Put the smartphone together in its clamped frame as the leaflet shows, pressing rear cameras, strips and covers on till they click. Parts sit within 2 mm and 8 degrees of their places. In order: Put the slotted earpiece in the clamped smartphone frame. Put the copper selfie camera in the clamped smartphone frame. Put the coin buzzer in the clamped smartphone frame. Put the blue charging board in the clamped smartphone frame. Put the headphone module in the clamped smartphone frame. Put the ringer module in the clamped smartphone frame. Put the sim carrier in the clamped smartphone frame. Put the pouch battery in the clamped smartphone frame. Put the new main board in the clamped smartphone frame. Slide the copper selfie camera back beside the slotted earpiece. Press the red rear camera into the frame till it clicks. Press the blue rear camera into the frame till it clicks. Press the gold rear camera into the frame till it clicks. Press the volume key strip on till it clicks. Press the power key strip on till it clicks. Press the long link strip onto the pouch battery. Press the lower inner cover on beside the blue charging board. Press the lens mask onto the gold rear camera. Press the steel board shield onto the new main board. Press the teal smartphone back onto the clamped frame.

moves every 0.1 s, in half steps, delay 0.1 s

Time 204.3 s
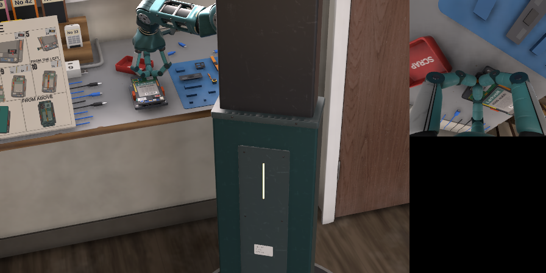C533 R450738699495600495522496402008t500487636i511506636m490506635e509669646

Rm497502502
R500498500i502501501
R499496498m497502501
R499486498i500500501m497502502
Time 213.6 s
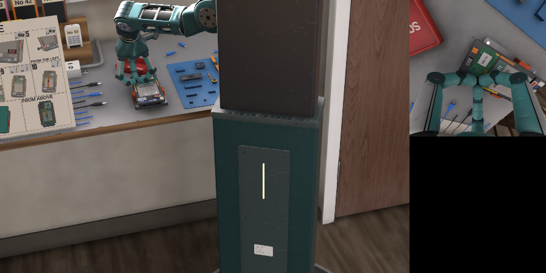C533 R441737689504600496522495403007t500489636i510506636m490506637e499666644

hold
hold
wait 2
Rt500510492i486492488m514492488
Rt500504497i495497496m505497496
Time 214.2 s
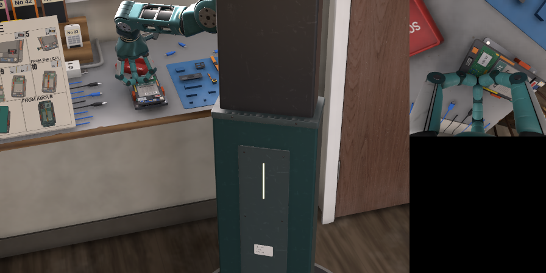C533 R441737689504600496522495403007t500489637i510506637m490506637e499665644

Rt500499500i501500500m499500500
Rt500498500i501501500
Rt500497500i502501500m498501500
Rt500497500i503502500m497502500
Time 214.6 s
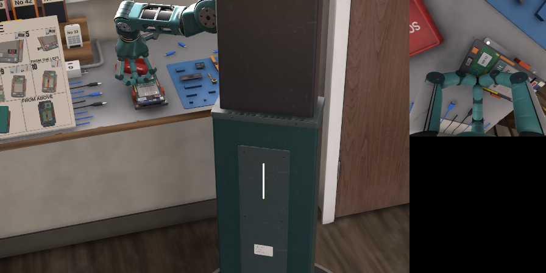C533 R441737689504600496522495403008t500488636i510506636m489506637e500665644

hold
Ri503502501
Rm498501501
R500498500i502501502
R500496500
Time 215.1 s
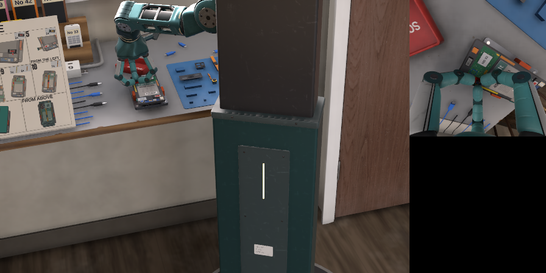C533 R440738689504600496522495403013t500485636i513507636m487508636e500665644

R500494500
R500490500500504500500i499500500m501500500
R500486500502526499500
R500484500504552498500
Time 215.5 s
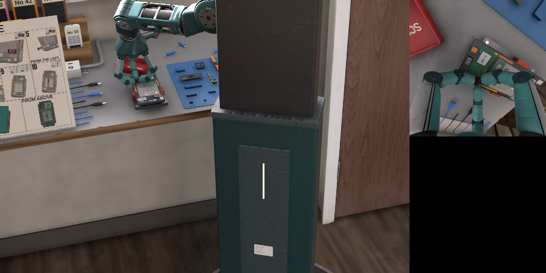C533 R441736689504600496519495402015t500485636i514508637m486508637e500666644

R500488500504576498500
R502494499504590498500
R507498501505596502500
R514498502506598504500
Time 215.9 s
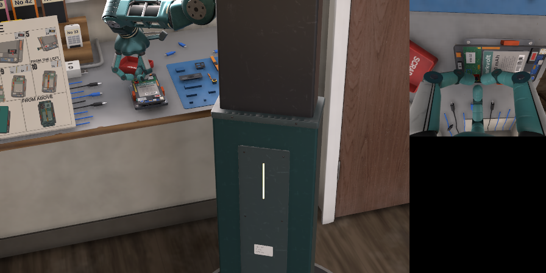C533 R441734689502600497463498407014t500485636i513508637m487508637e492660646

R524498504504598505500
R529498506504596505500
R536498510502596504500
R536496511499598503500
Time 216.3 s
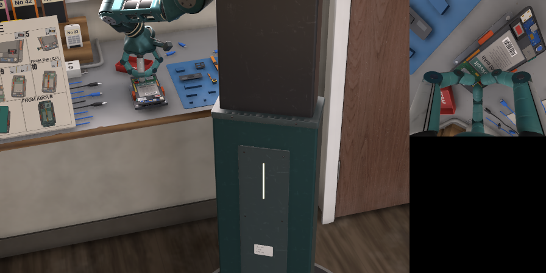C533 R447734690497600501408498461014t500485636i513508637m487508637e487654652

R538498515498598501500
R535498518498598501500
R533498522496596502500
R528498526497596504500
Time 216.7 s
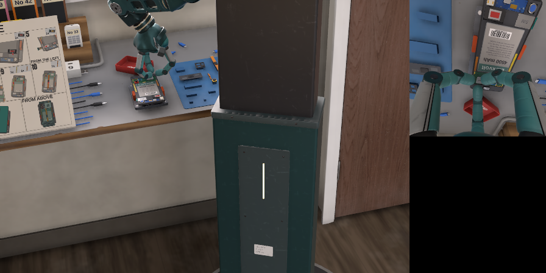C533 R453734693497600502403497523014t500485636i513507637m487508637e488651659

R526498527497596504500
R527498529496598502500
R528496531496598502500
R530498530499598503500
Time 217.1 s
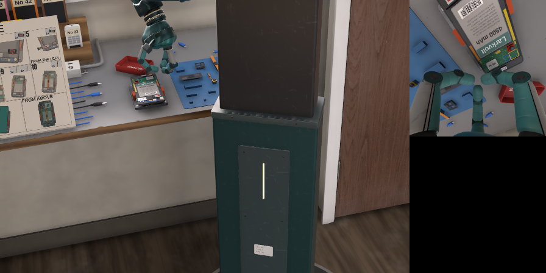C533 R459733699497600503441496581014t500485636i513507637m487508637e493649668

R541500520499596503500
R554500510497596504500
R565498493497594504500
R575498480499590503500
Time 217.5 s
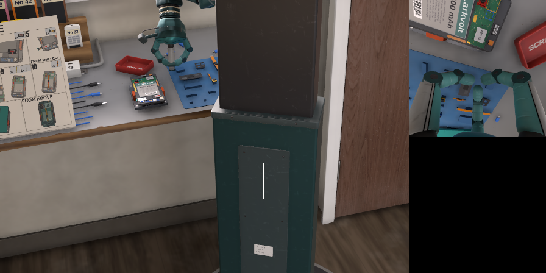C533 R468733703497600503507497600014t500485636i513507637m487508637e506659667

R579500471499590503500
R577500472496594500500
R570500480495598498500
R563500488494598496500
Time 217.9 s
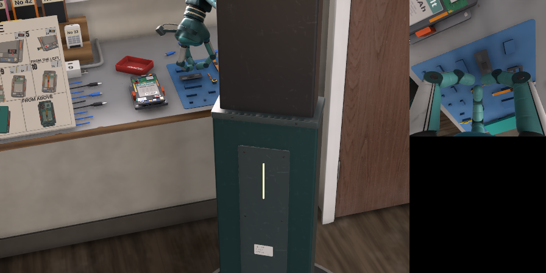C533 R484732697499600502568499573014t500485636i513507637m487508637e525672651

R559500494496598497500
R557500499497596499500
R563498503499594498500
R571498506502590499500
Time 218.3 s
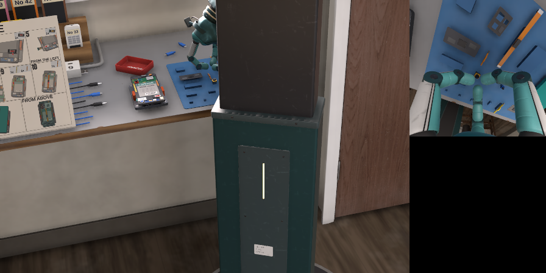C533 R498732696500600499600500503014t500485636i513507637m487508637e536677634

R577498508502566499500
R577500508502534499500
R559506507502512499500
R536512505
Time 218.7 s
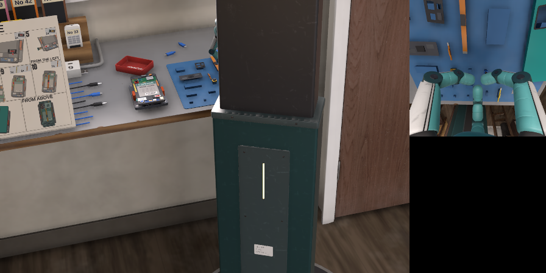C533 R513732697500600500596500471014t500485636i513507637m487508637e539678627

R516512501
hold
hold
hold
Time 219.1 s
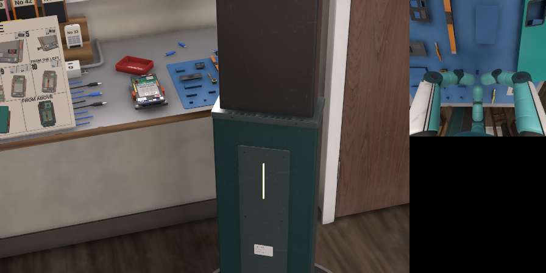C533 R515733698500600500596500471014t500485636i513507637m487508637e539678627

R500514500500504500500
R500528500
R500532500500504500500
R500528500
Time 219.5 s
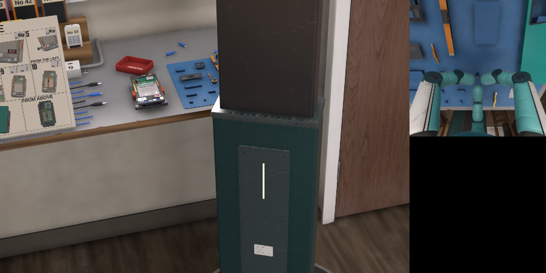C533 R515737698500600500595500469014t500485636i513507637m487508637e539678626

R500522500500502500500
R500514500
R498508501
hold
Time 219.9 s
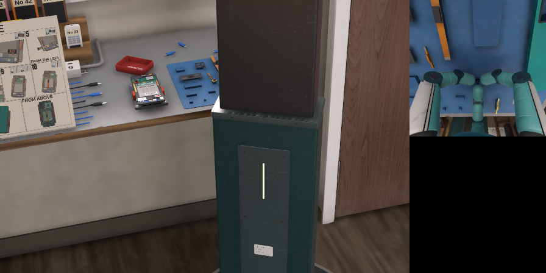C533 R515741698500600500595500468014t500485636i513507637m487508637e539678627

hold
Rt500503500i497498500m503498500
Rt500505500i495497500m505497500
hold
Rt500505500i495497499m505497499
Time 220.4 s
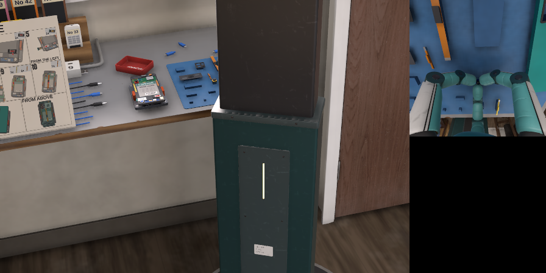C533 R515742698500600500595500468005t500489636i509505637m490506637e539678627

Rt500505500i499499499m501500499
Rt500500499m501499499
Rt500502498i496498497m504498497
Rt500502497i494496496m506497496
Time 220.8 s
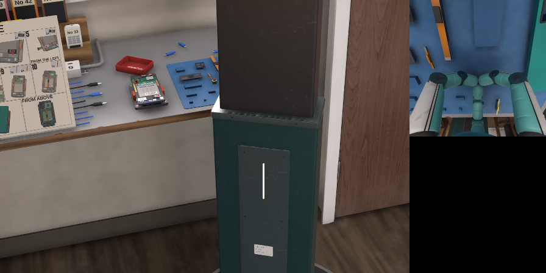C533 R515741698500600500595500468004t500491637i509505637m490506637e539678627

hold
R500498500
R500494500
R500490500
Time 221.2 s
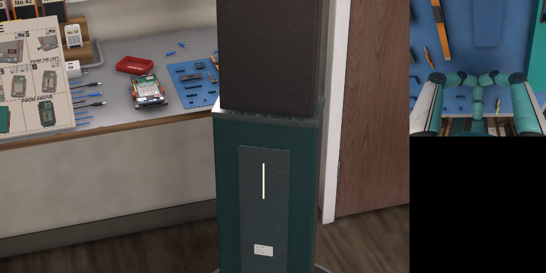C533 R515741698500600500595500468004t500491636i509505637m491505637e539678627

R500488500
R500486500
R500488500
hold
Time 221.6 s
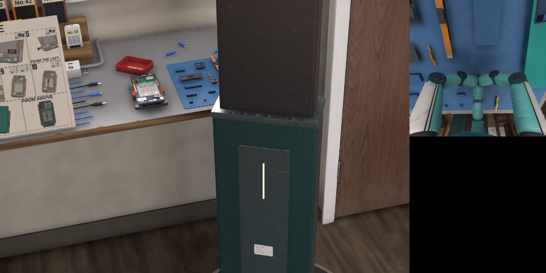C533 R515738697500600500595500468004t500491636i509505637m490505637e539678626

R500498500
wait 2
R482496500t500504497i492496494m508496495
R458494500i491496493m508496494
R432492497m509496494
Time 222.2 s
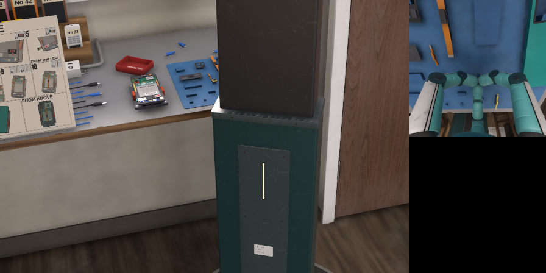C533 R514738697500600500595500468004t500491636i509505637m491505637e539678626

R411494494502498499500
R396494492
R388494494503500501500
R384494494503500501500
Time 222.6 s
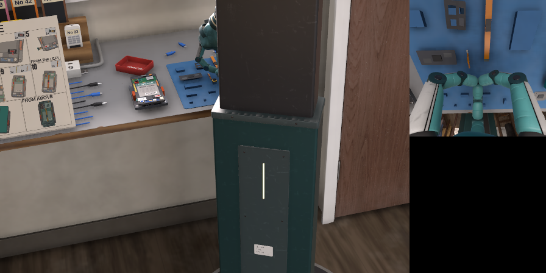C533 R494736697501600501595499469004t500491636i509505637m491505637e536678631

R384492494503498501500
R386492493503498501500
R386492493
R387494492503500501500
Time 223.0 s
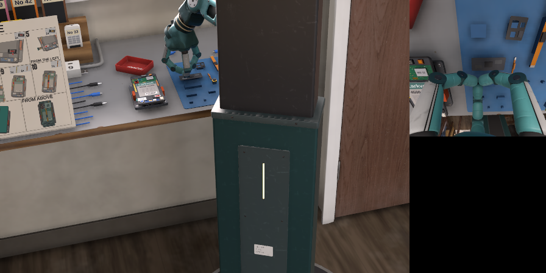C533 R469735695502600503595499469004t500491636i509505637m491505637e526676639

R393494494503498501500
R408494493503498501500
R425494496
R450502497
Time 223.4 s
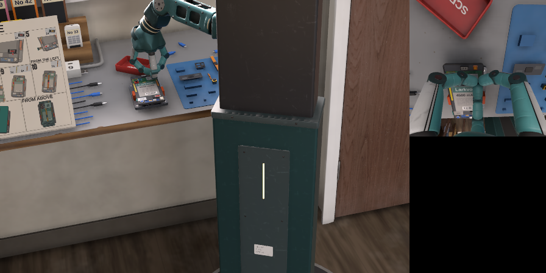C533 R450734694502600504595499470004t500491636i509505637m491505637e516672644

R472508498
R490508498
hold
R500498500
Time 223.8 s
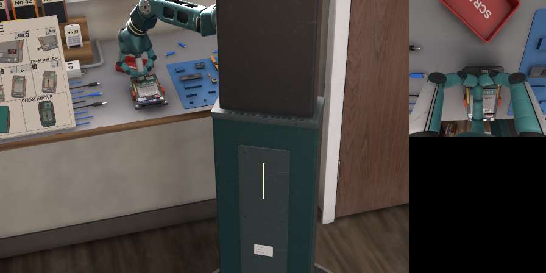C533 R442735694502600505595500470004t500491636i509505637m491505637e510670646

hold
R500500500
R500506500
R500510500502500499500
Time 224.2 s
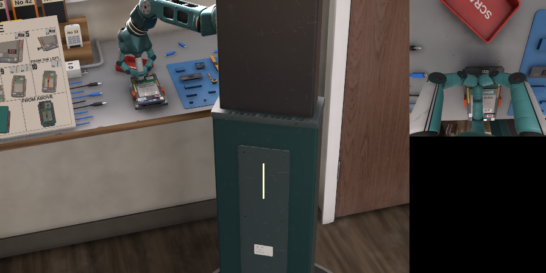C533 R442735694502600505595500470004t500491636i509505637m491505637e510670646

R502510499
R500508500
R500506500
R500504500
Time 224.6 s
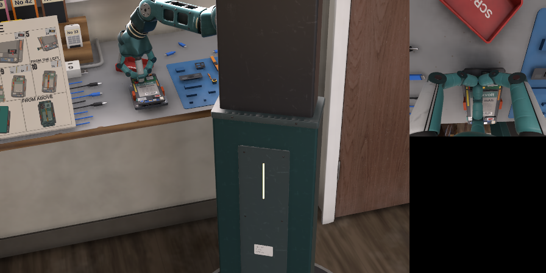C533 R442737694502600505595500470004t500491636i509505637m491505637e510670646

R502504499
hold
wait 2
R502508499t500508494i486494489m513494490
R502510499t500512490i481490483m519490484
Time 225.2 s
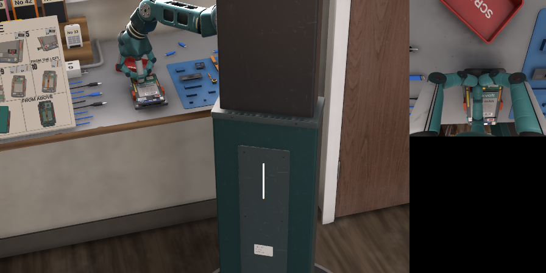C533 R442737694502600506595500470004t500491636i509505637m490505637e510670646

R502514499t500513490i480490482m519490483
R502518499i480490482m520490483
Ri480490482m520490483
Ri480490483m520490483
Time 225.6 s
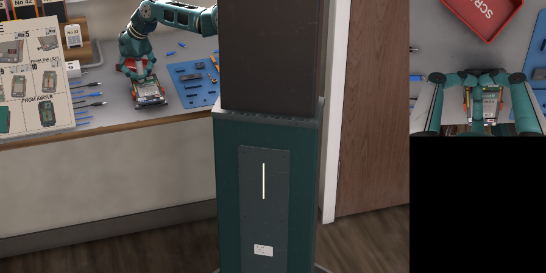C533 R442737694501600506595501470004t500491636i509505637m490506637e510670646

R502514499i480490483m520490483
R502508499i480490483m520490483
R502504499i480490483m520490483
Ri480490482m520490482
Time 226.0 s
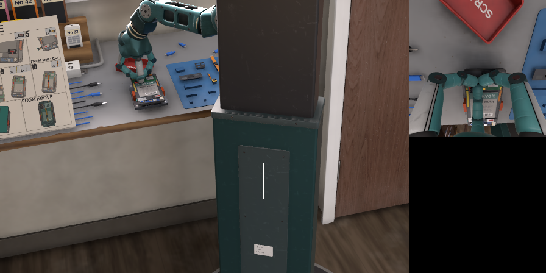C533 R442737694502600506595500470004t500491636i509505637m491505637e510670646

R502504499i480490482m520490482
Ri480490482m520490482
Ri480490482m520490482
Ri480490482m520490482
Rt500510492i484492487m516492487
Rt500503497i494497496m506497496
Rt500499500i501500500m499500500
Rt500498500i501501500
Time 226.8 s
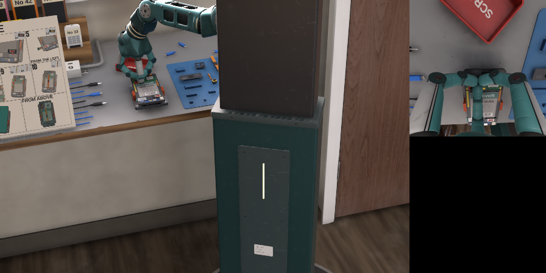C533 R442737694502600506595500470004t500491636i509505637m491505637e510670646

Rt500497500i502501500m498501500
Rt500497500i503502500m497502500
Rt500497500i504503501m496502500
Ri505503501m496502500
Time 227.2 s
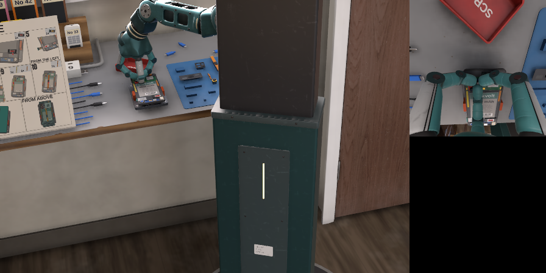C533 R442737694502600506595500470007t500488636i510506636m490506637e510670646

R500500500i505503502m496502501
Rt500499500
R500496500m497502502
R500494500i502501502
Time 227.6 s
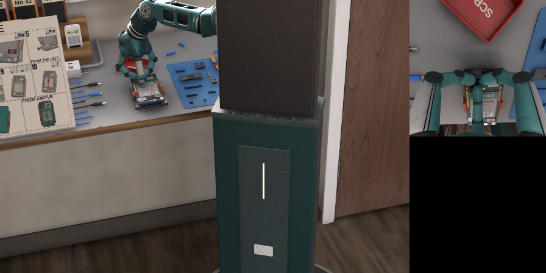C533 R442737694502600505595500470014t500486636i514508636m486508637e510670646

R500490500t500498500i502501500m498501500
R500486500i500500499m500500499
R500480500t500497500i500500499m500500499
R500476500t500497500
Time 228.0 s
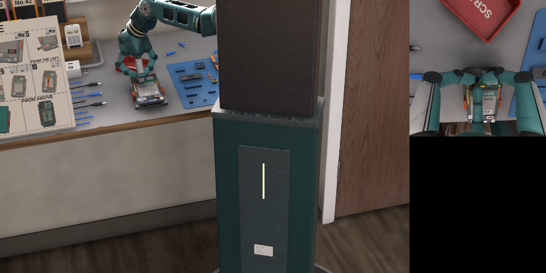C533 R443735694502600505595500470018t500484636i516509637m484509637e510670646

R500476500t500498500
R500484500
hold
hold
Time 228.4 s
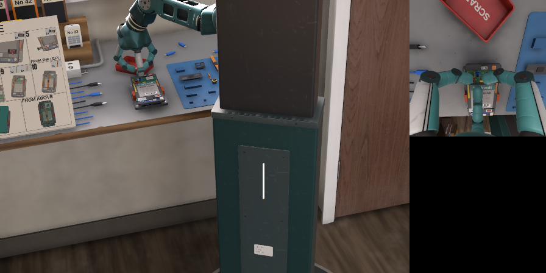C533 R443731694502600505595500470020t500482636i516509637m484509637e511670645

hold
R500510500t500501500i499499499m501499499
R500522500t500503499i496498498m504498498
R500524500t500502500i498499500m502499500
R500522500i498499499m502499499
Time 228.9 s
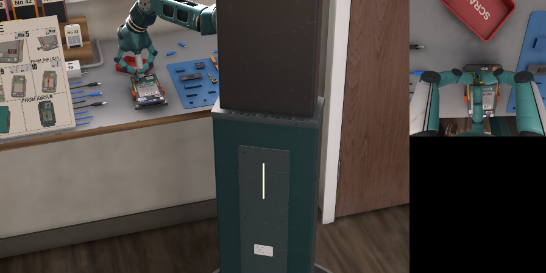C533 R443734694502600505595499470016t500483636i514508636m486508636e510670646

R500516500t500503499i496498498m504498498
R500512500t500500499i499500500m501500500
R500508500t500502499i497498499m503498499
Rt500500501i502501501m498501501
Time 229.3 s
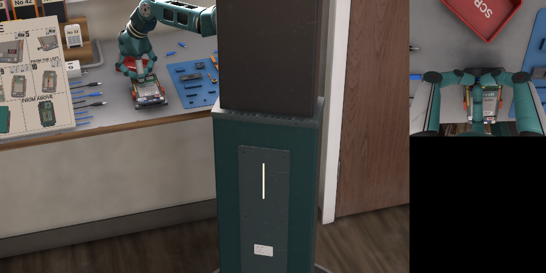C533 R442737694502600505595500470011t500485635i511507635m489507635e510670646

R500502500i501501501m499501501
Rt500501501i499499501m501499501
Rt500505501i497498501m503498501
Rt500505500
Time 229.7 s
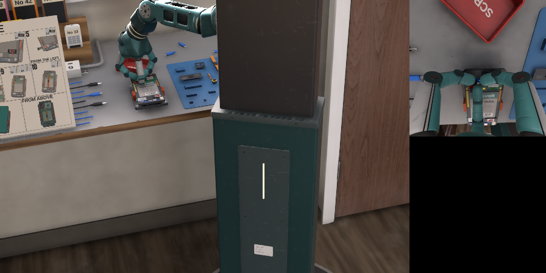C533 R442737694502600505595500470011t500486636i511507636m488507636e510670646

R500500500498500501500t500505500i496498500m504498500
Rt500505500i498499500m504497500
Rt500500499i499500500m501500500
Rt500502498i497498497m503498497
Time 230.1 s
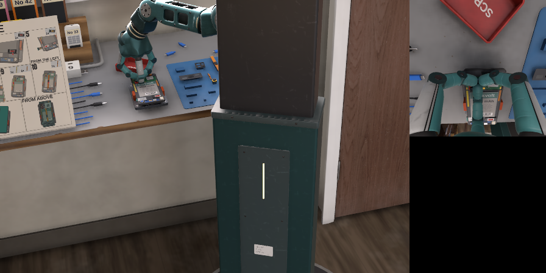C533 R442737694501600505595500470004t500490637i509505637m491505637e510670646

Rt500504496i494497495m506497494
Rt500503497i495497496m505497495
Rt500503498m505497496
hold
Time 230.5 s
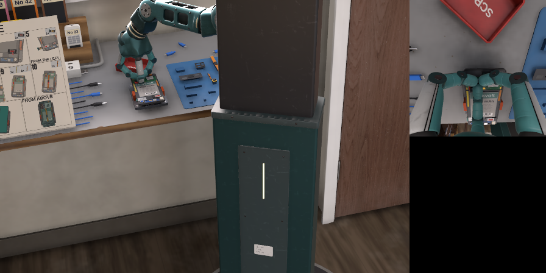C533 R442737694502600505595500470004t500490636i510506636m491505637e510670646

hold
hold
R500500500
hold
hold
Rm506497495
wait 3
R500498500
hold
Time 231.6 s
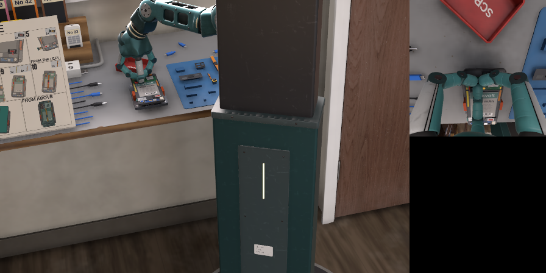C533 R442737694502600505595500470004t500490636i510505637m491505637e510670646

hold
R500500500t500507495i490494492m510494491
Rm510494492
Rt500502499i497498498m504498498
Rt500499500i501500500m499500500
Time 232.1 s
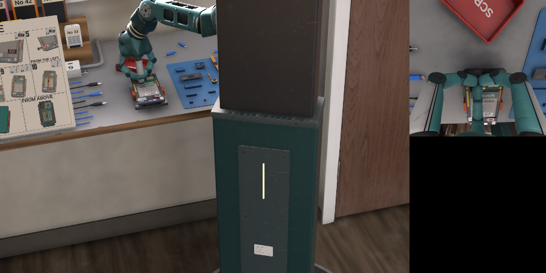C533 R442737694502600505595500470004t500490636i510505636m491505637e510670646

Rt500498500i501501500m499501500
R500502500t500497500i502501500m498501500
Rt500497500i503502500m497502500
Rt500497500i504502500m497502500
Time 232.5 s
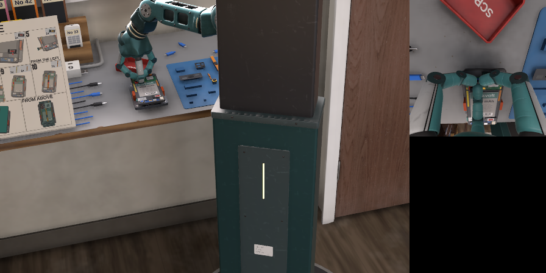C533 R442737694502600505595500470007t500488636i510506636m490506637e510670646

Rm497502500
Ri503502501m497502500
R500498500
hold
